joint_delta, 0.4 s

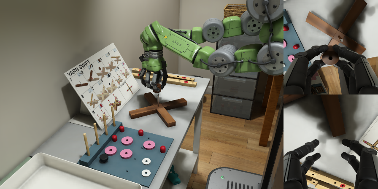R joints -9 11 55 24 38 -112 19, 575 -107 74, -3 3 -100, 89 45 -1, 51, tips 18 -34 147, 18 34 146, -18 34 146, -18 -34 146. L joints -17 -17 77 48 52 -138 141, 481 77 154, 0 0 -100, -32 -95 0, 8, tips 19 11 145, 18 -13 145, -18 -14 145, -18 13 145. Torso joints 754. Base. Camera 143 1050 703, 34 -80 -49, -93 -36 -5

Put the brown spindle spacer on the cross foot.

R532451555497496506645501t500500500i500500500m500500500r500500500 L456564436479470546488492t497483491i503529484m503530483r503470483 B500500500
